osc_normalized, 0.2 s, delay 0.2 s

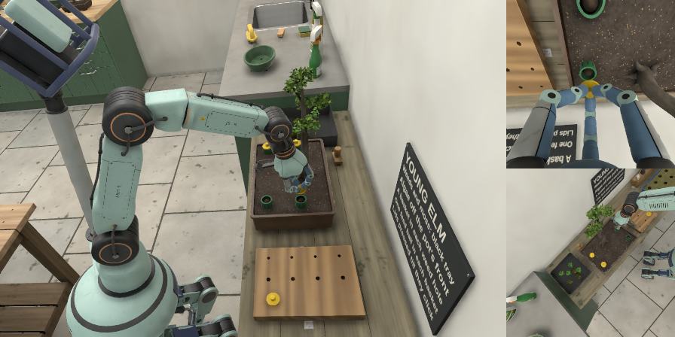R 497 -102 174, 22 -5 -97, 86 49 17, 7, tips 0 -13 146, 9 5 146, -11 6 146. Base. Camera 118 -694 911, 28 68 -68, 87 -47 -12

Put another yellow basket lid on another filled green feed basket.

[-0.008, 0.003, -0.094, 0.000, 0.000, 0.000, 1.00, 0.000, 0.000, 0.000, 0.000, 0.000, 0.000, 0.000, 0.000, 0.000, 0.000, 0.000, 0.000]
